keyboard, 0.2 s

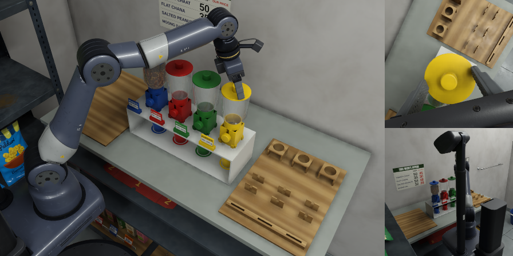R 142 685 904, 27 96 4, 17 -1 -99, 80. Base. Camera 1053, 0 69 72, 100 -1 0

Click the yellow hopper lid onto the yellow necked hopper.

> r4
